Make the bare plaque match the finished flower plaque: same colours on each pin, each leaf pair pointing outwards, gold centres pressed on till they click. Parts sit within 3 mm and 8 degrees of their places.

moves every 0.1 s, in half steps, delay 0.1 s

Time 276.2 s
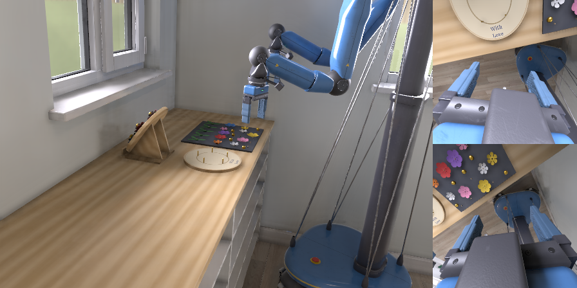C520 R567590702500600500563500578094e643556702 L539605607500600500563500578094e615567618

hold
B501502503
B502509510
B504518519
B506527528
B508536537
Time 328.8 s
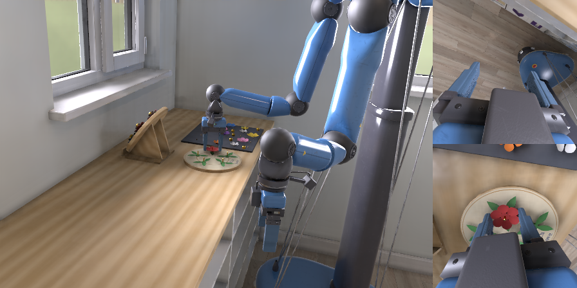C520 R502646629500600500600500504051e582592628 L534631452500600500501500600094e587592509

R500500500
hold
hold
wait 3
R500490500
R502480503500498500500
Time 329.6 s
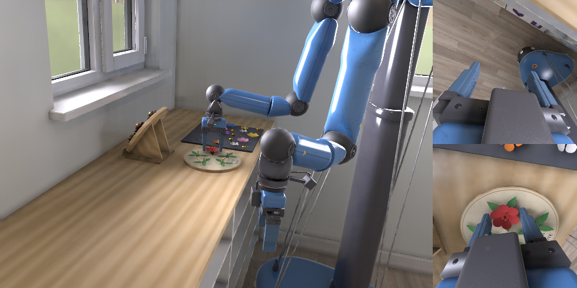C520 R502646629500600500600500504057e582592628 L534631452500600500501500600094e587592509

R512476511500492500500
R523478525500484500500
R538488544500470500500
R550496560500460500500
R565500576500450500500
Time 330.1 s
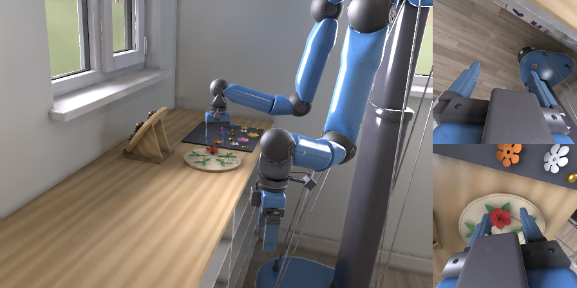C520 R509641636500600500598500522057e589593628 L533632452500600500501500600094e587592509

R574500587502442499500
R578500591502438499500
R577500590502440499500
R569500580502446499500
R558500566502454499500
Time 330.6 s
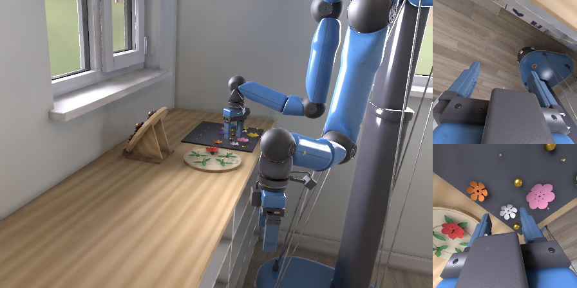C520 R529641660500600499572501569057e601593626 L534631452500600500501500600094e587592509

R541504549502466499500
R527508534503478500500
R515512519502488499500
R505514506
R500510500
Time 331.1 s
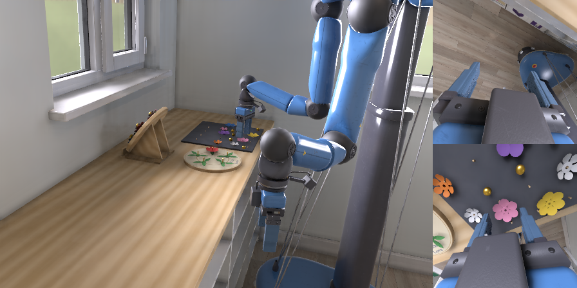C520 R537643670500600500554500584057e602593624 L534631452500600500501500600094e587592509

hold
R500500500
hold
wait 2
R498512501
R498524501
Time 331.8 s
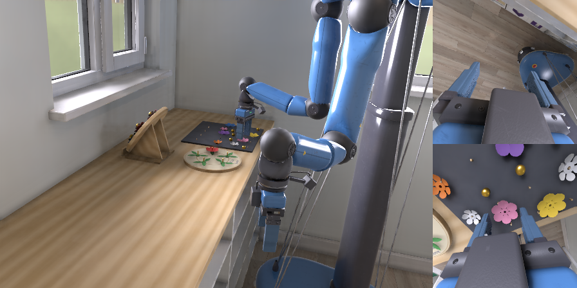C520 R537645670500600500554500584057e602593624 L534631452500600500501500600094e587592509

R500522500
R500512500501500502500
R502506499
hold
hold
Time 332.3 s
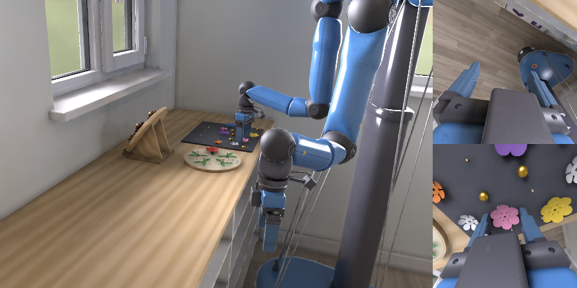C520 R537649670500600500554500584057e603593624 L534631452500600500501500600094e587592509

R500500500500500500491
hold
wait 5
R500498500500500500496
hold
hold
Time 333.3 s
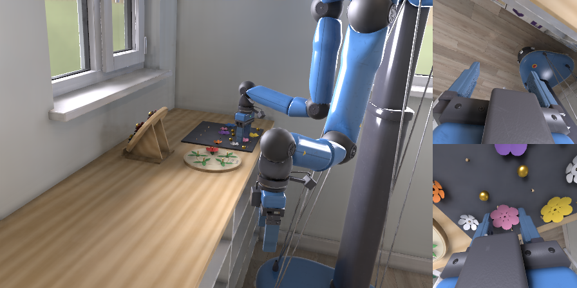C520 R537648669500600500554500584051e603593624 L534631452500600500501500600094e587592509

hold
R500490500
R498480497
R488468489500498500500
R477460477500496500500
R462470459499492498500
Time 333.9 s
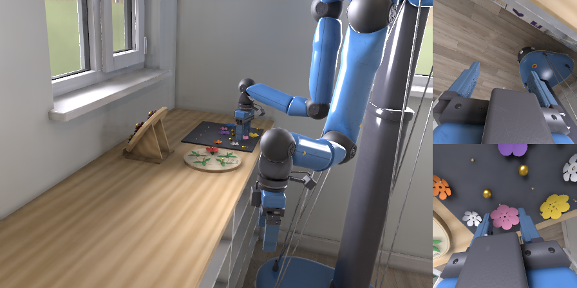C520 R535643668500600501553499585051e602593625 L534631452500600500501500600094e587592509

R447484443497490500500
R430494428498488501500
R421498417498486501500
R416500411498486501500
R415500409498486501500
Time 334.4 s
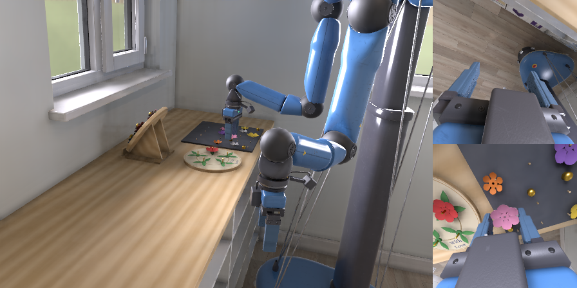C520 R518640649500600501544499590051e592593629 L534631452500600500501500600094e587592509

R415500409498486501500
R416500411498486501500
R422500419498486501500
R430498428498488501500
R445498441498490501500
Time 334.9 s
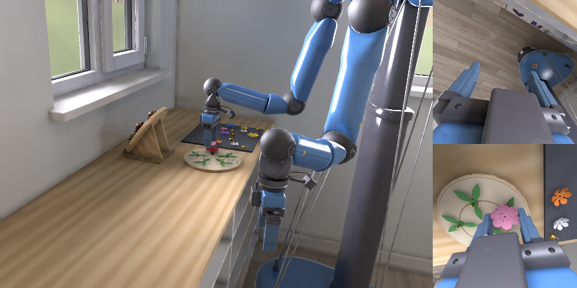C520 R496640626500600501531499595051e573590626 L533631452500600500501500600094e587592509

R461500457500492500500
R476500476
R490498490
R498498497498500501500
R500500500
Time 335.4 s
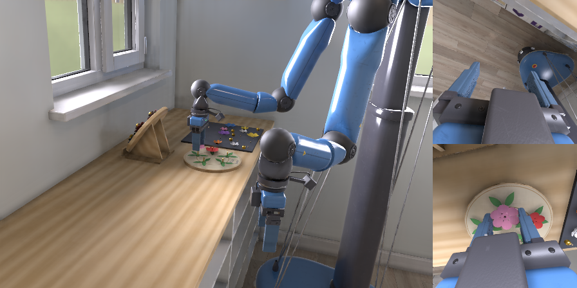C520 R488640617500600500527500596051e567588625 L534632452500600500501500600094e587592509

hold
hold
hold
R500506500
R501512502
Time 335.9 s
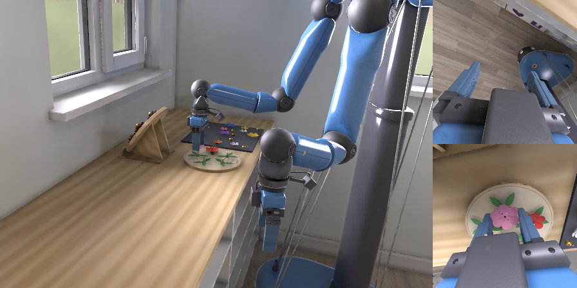C520 R488641617500600500527500596051e568588625 L534631452500600500501500600094e587592509

R501512502
R500512500
R500514500
R500516500
R500514500
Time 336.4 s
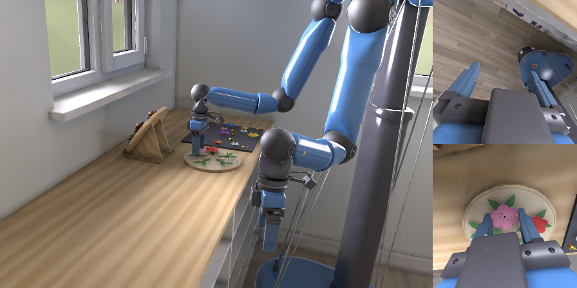C520 R488645618500600500527500596051e568588625 L534631452500600500501500600094e587592509

R500512500500500500510
R500506500500500500506
hold
hold
hold
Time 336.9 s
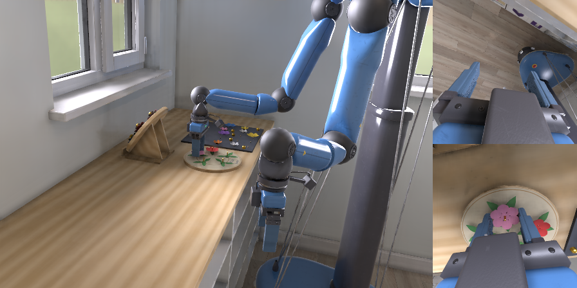C520 R488646618500600500527500596060e568588625 L534631452500600500501500600094e587592509

hold
hold
hold
R501490502
R504482505500502500500
R508476517500508500500
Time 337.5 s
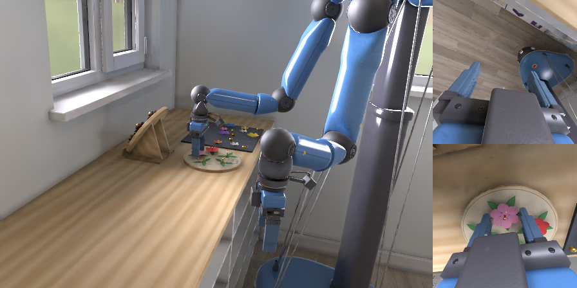C520 R488644618500600500528500596057e568588625 L534631452500600500501500600094e587592509

R514476537500516500500
R524486563500526500500
R534496588500534500500
R542500610500544500500
R548500625500550500500
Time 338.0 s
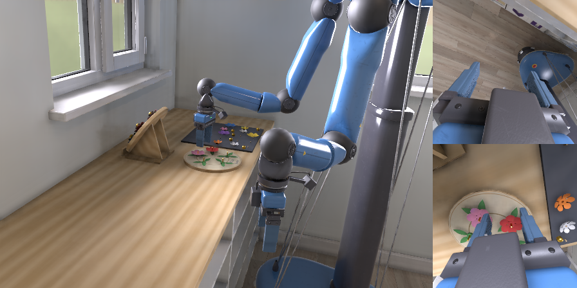C520 R496641638500600500553500585057e575591630 L534632452500600500501500600094e587592509

R552500633502554499500
R552500633502554499500
R550500634502554499500
R551500631502552499500
R545500618502548499500
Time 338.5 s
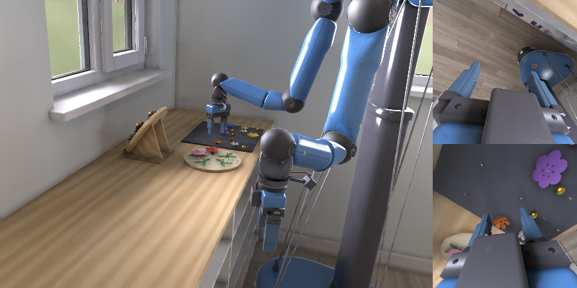C520 R510641674500600499588500548057e580591637 L534631452500600500501500600094e587592509

R537500598502540499500
R527504573503528500500
R517508548503520500500
R509512524
R502514509
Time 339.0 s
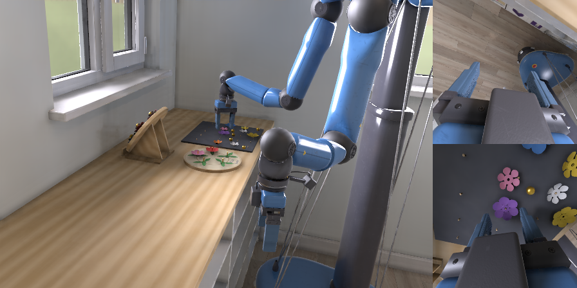C520 R516643691500600500597500525057e579590642 L534631452500600500501500600094e587592509

R500508503500500500500
R500502500
hold
hold
hold
R500512500
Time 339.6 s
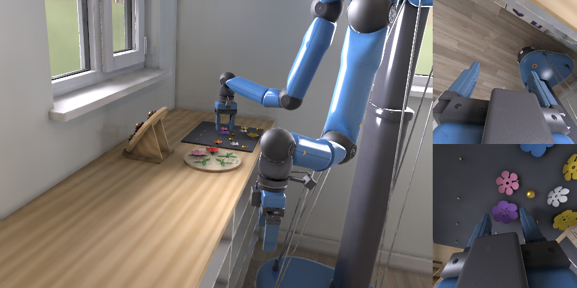C520 R516644692500600500597500525057e579590642 L534631452500600500501500600094e587592509

R500524500
R500522500
R500512500
R500504500
R500502500
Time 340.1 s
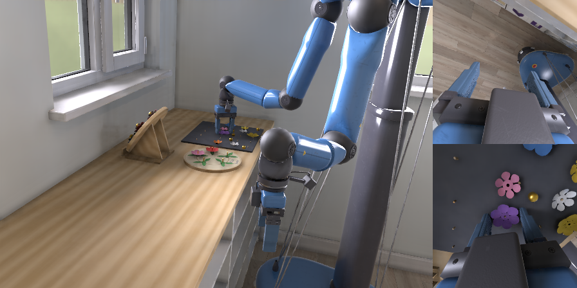C520 R516648692500600500597500525057e579590642 L534631452500600500501500600094e587592509

R500500500500500500491
hold
hold
hold
hold
hold
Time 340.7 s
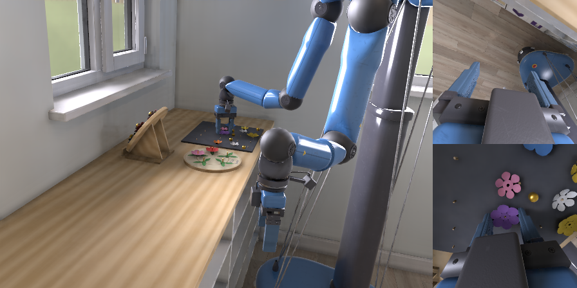C520 R516648692500600500597500525051e579590642 L534631452500600500501500600094e587592509

R500500500500500500496
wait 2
R502490499
R501480494
R499468483500498500500
R500460464500496500500
R498470440500492500500
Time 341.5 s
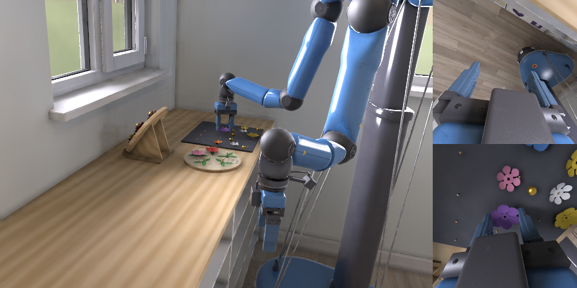C520 R516642688500600500596500527051e580591640 L534631452500600500501500600094e587592509

R497484416500488500500
R495494391500486500500
R494498377499484498500
R495500371497482500500
R495500371498482501500
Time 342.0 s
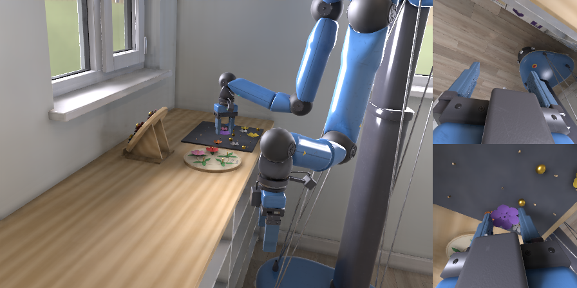C520 R515640658500600501592499540051e589593631 L534631452500600500501500600094e587592509

R495500371498484501500
R493500370497484500500
R493502370497482500500
R492502371497482500500
R494500380497484500500
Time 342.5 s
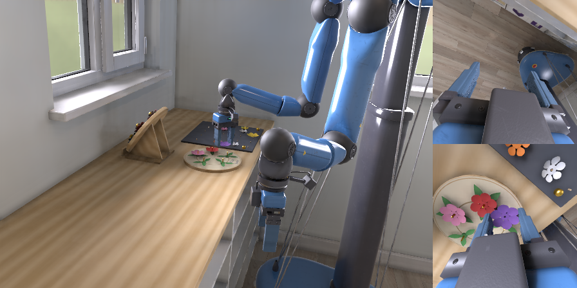C520 R513640623500600501584499554051e592593627 L534631452500600500501500600094e587592509

R495498391498486501500
R497500413498490501500
R496500437497492500500
R497500464
R499500486500498500500
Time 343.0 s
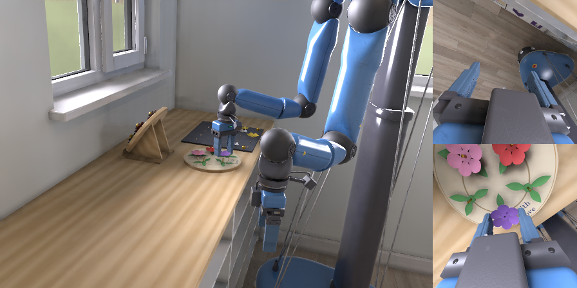C520 R513640602500600500579500561051e589593625 L534632452500600500501500600094e587592509

R499500496
hold
hold
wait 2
R500504500
R500510500499498498500
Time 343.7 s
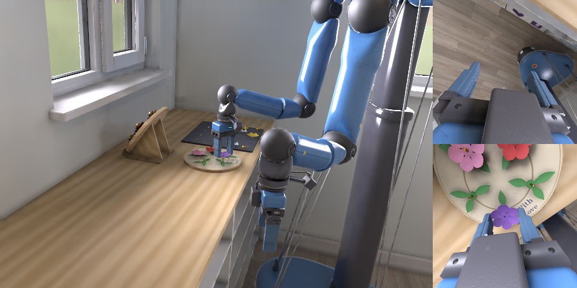C520 R513640601500600500579500562051e588593624 L534631452500600500501500600094e587592509

R500514500
R500514500
R500514500
R500516500
R500514500
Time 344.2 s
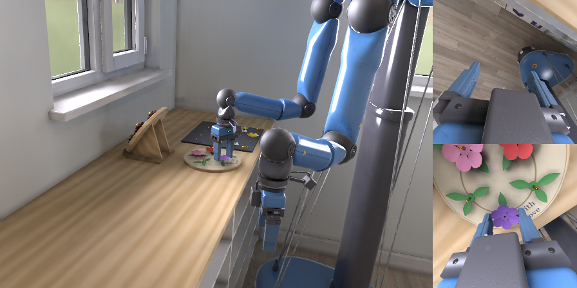C520 R512645601500600500578500562051e588593624 L534631452500600500501500600094e587592509

R500512500500500500510
R500506500500500500506
hold
hold
hold
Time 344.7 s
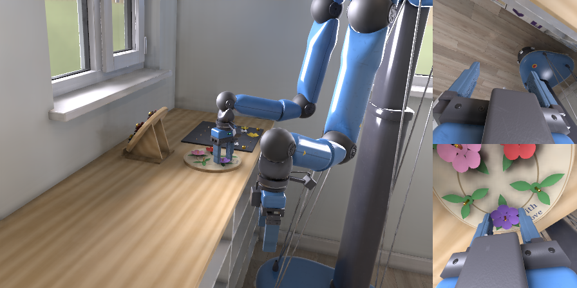C520 R512646601501600500578500562059e588593624 L534631452500600500501500600094e587592509

hold
hold
hold
R501490502
R502480503
R507476515500502500500
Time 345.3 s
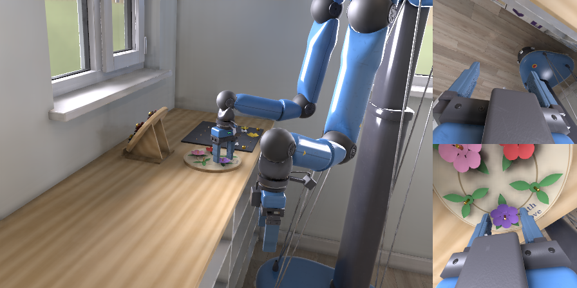C520 R513644601500600500578500562057e589593625 L534631452500600500501500600094e587592509

R515478532500504500500
R524488553500508500500
R533496573500510500500
R541500593501512502500
R545500608501514502500
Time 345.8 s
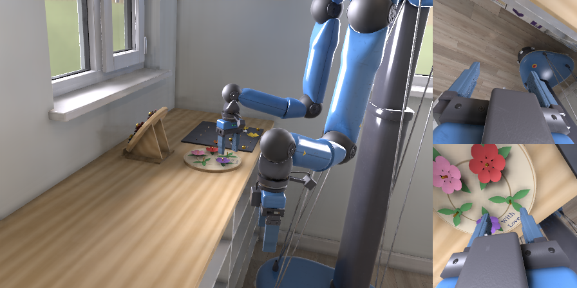C520 R520641618500600500583500556057e599594627 L534632452500600500501500600094e587592509

R548500612502516499500
R548500612502516499500
R550500614502514499500
R548500615503514500500
R548500615503516500500
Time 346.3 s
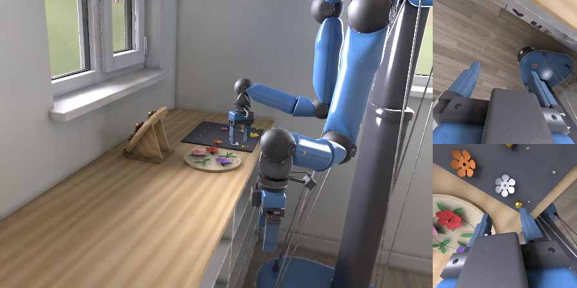C520 R533641649500600499590501544057e608593624 L534631452500600500501500600094e587592509

R550500614502516499500
R550500614502516499500
R547500613502514499500
R543500602503512498500
R534500585503512498500
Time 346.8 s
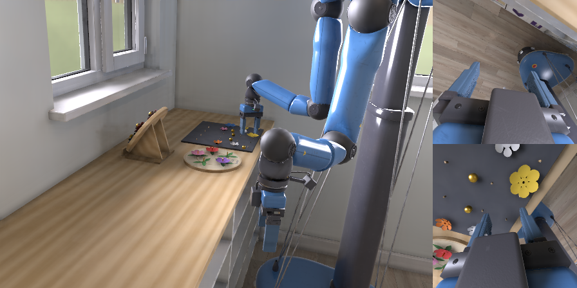C520 R546641679500600499595501531057e602593623 L534631452500600500501500600094e587592509

R525504564503508500500
R518508542503506500500
R509512521
R503512508
R500508503
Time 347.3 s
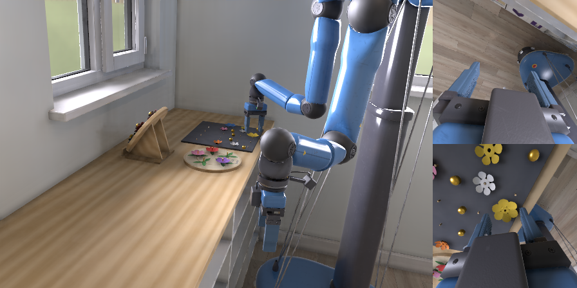C520 R550644689500600500596500526057e599594626 L534631452500600500501500600094e587592509

hold
hold
R500500500
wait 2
R500512500
R500524500
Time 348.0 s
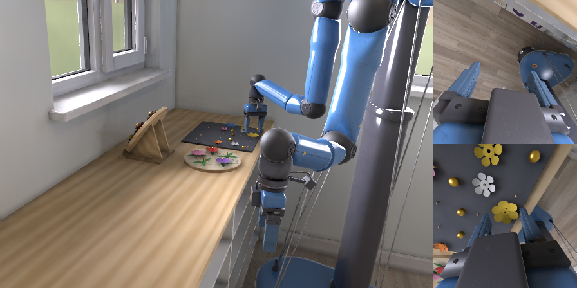C520 R550645689500600500596500526057e599594626 L534631452500600500501500600094e587592509

R500522500
R500514500
hold
hold
R500500500500500500491
